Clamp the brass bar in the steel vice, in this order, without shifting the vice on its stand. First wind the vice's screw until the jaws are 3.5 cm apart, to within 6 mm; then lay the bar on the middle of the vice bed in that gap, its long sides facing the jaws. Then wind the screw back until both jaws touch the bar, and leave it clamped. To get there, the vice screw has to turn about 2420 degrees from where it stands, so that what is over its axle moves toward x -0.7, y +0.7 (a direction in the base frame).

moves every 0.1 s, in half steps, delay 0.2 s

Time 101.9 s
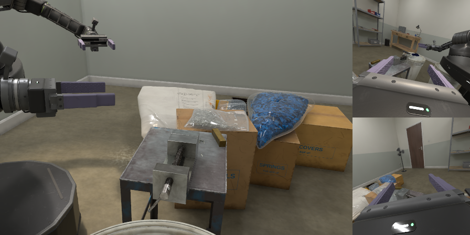C523 R463544396592507538538492408110e338483362 L422543540541507409409498459110e321498587

hold
R499498498
R500496491498502501500
R499490476496502500500
R499484462492504502500
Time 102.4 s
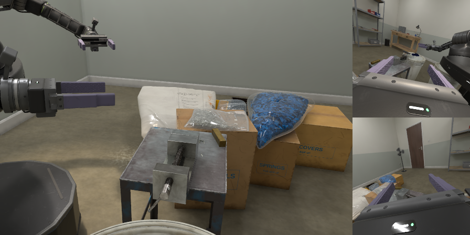C523 R463544395592507537538492408110e337482363 L422543540541507409409498459110e321498587

R497478450488506504500
R495468437486508503500
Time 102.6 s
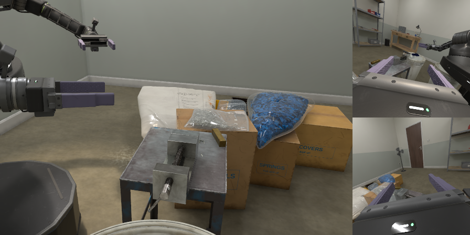C523 R463542391593509536536489408110e337479364 L422543540541507409409498459110e321498587

R495460428484508504500e494446532
R495454424483508506500e498440537
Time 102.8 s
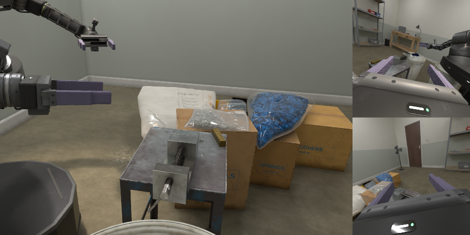C523 R463539384594512532534485407110e337473367 L422543540541507409409498459110e321498587

R495446424481508507500
R497440428480508510500
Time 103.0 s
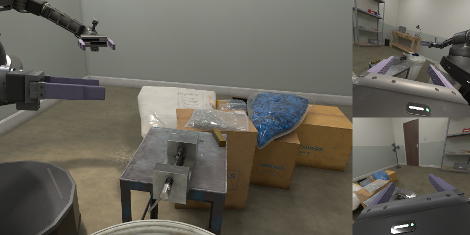C523 R462535378594516530533481407110e337466371 L422543540541507409409498459110e321498587

R501438435479508513500
R505438444480506514500
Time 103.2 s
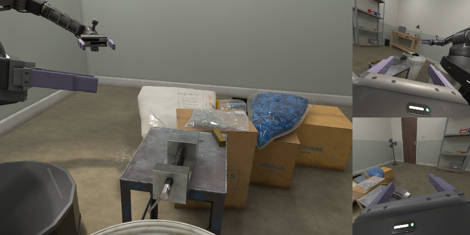C523 R462529370594521526531475408110e339457377 L422543540541507409409498459110e321498587

R511444454482504518500e549428562
R520456470486502521500e567432562
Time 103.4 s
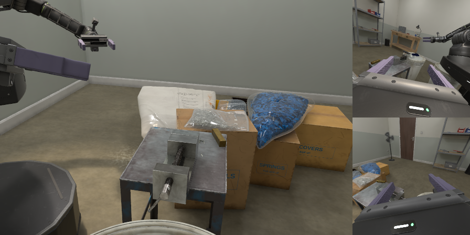C523 R462522363593529521530469410110e343448384 L422543540541507409409498459110e321498587

R529470483490502525500e580442561
R536490495494502528500e590452553
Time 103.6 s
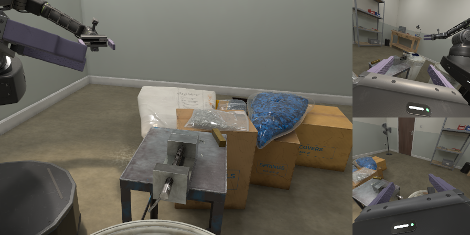C523 R464516358590540518532466412110e351440391 L422543540541507409409498459110e321498587

R540516504498502532500e603466544
R542542512505500533500e612482531
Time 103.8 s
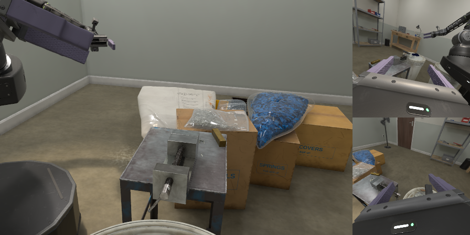C523 R467514357587547516535467412110e361435397 L422543540541507409409498459110e321498587

R542566521514502536500e615498516
R538588526519504538500e613512502
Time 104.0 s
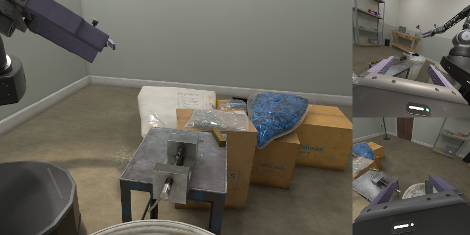C523 R472517358580558516538472412110e373433401 L422543540541507409409498459110e321498587

R530608529525506537500e609528485 L497498499
R522620534530510534500e600544472
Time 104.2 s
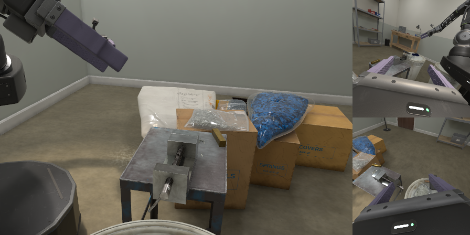C523 R478529361568570521541487410110e386434401 L422543540541507409409498459110e321498587

R512628537535512534500e587554459
R504626543540514531500e572564448
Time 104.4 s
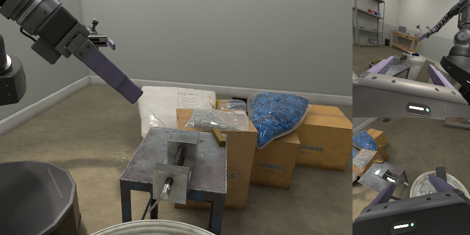C523 R480539364561575525540499408110e398438398 L422543540541507409409498459110e321498587

R497618542543518528500e554570439
R495606543546520524500e538574434
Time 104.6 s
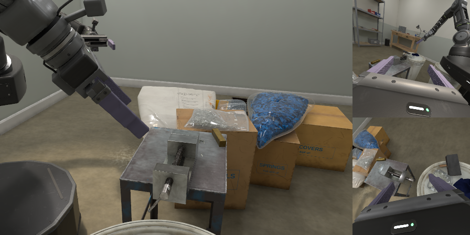C523 R481553369553578534534517408110e406446392 L422543540541507409409498459110e321498587

R494592541547524521500e522576433
R497576538545524518500e507576434
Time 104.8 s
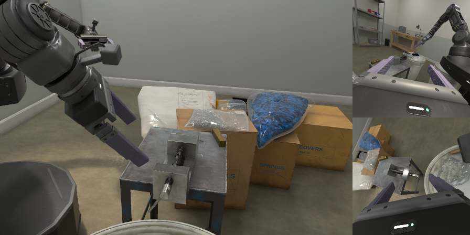C523 R481566373547577544525536410110e411454385 L422543540541507409409498459110e321498587

R499558534544524512500e495574437
R502544526543526510500e484570441
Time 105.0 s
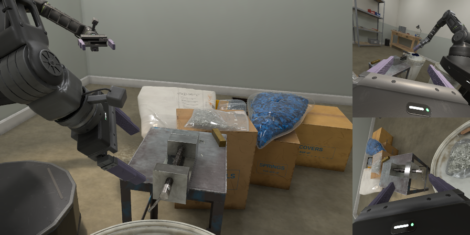C523 R480576378546572553513553416110e412463378 L422543540541507409409498459110e321498587

R505530518539526507500e478564448
R506518508536524504500e472558454
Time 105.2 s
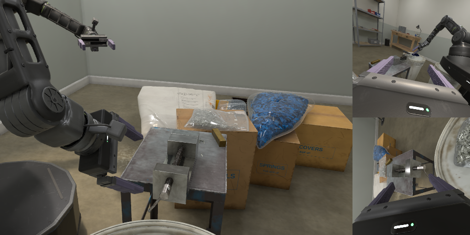C523 R480582382548564560503567426110e410471371 L422543540541507409409498459110e321498587

R510508502532522502500e468554458
R509502496527518500500e470546466
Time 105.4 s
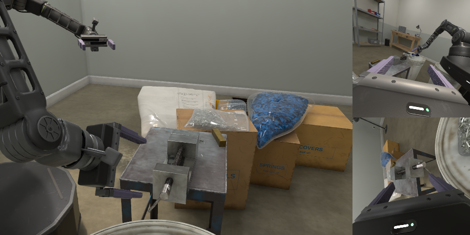C523 R481585383552556564494577437110e408477366 L422543540541507409409498459110e321498587

R505498493524516499500e471538474
R505496493520514499500e475528481
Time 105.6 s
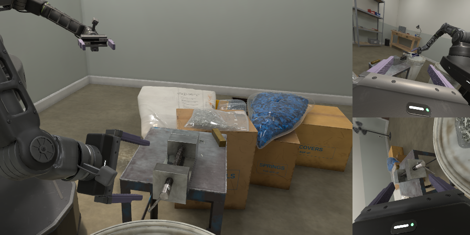C523 R483586383557549566489584447110e404483362 L422543540541507409409498459110e321498587

R505496493513512500500e479520486
R504494494508508498500e487512491
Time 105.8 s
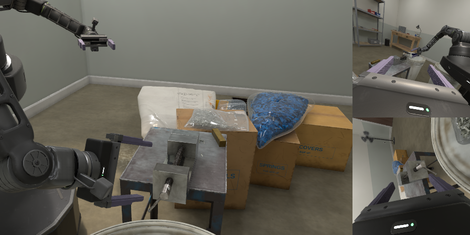C523 R483586382561543567486589456110e401486360 L422543540541507409409498459110e321498587

hold
R499498498502500499500
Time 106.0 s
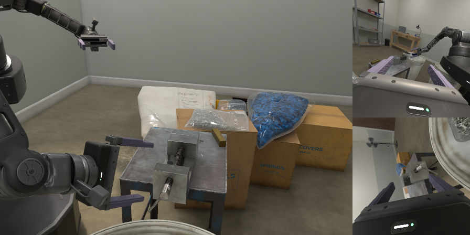C523 R484585381564540566484591461110e400488359 L422543540541507409409498459110e321498587

hold
hold
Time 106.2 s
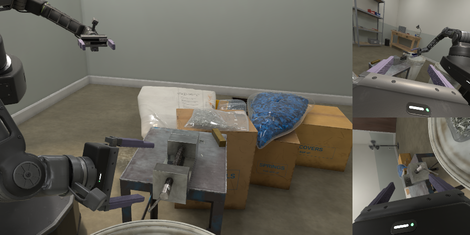C523 R484585381564539566484591461110e400488358 L422543540541507409409498459110e321498587

hold
hold
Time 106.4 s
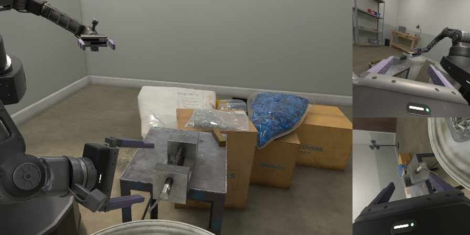C523 R484585381564539566485591461110e400488358 L422543540541507409409498459110e321498587

hold
R498496501
R496496502
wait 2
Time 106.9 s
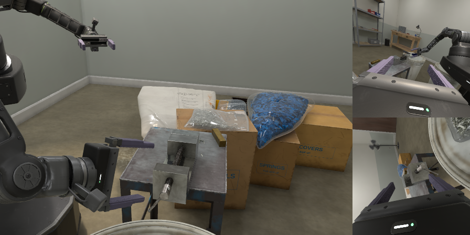C523 R484585381564539566485591461110e400488359 L422543540541507409409498459110e321498587

hold
R508500525
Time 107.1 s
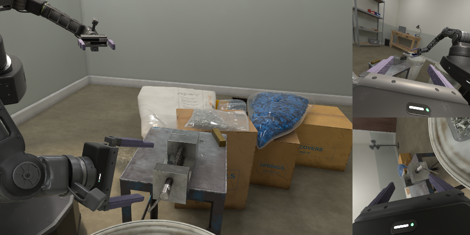C523 R484585381564539566485591461110e400488359 L422543540541507409409498459110e321498587

R517504547
R521508550
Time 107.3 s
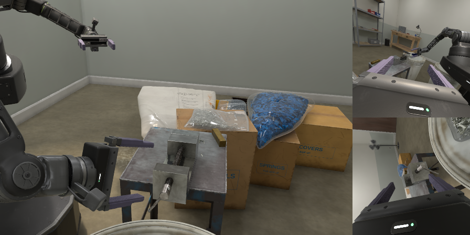C523 R485585383564539566485591462110e400488359 L422543540541507409409498459110e321498587

R523514538
R531536522
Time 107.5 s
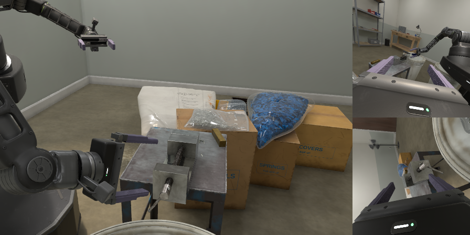C523 R487586389564539566485591462110e402488359 L422543540541507409409498459110e321498587

R541554506
R555544486
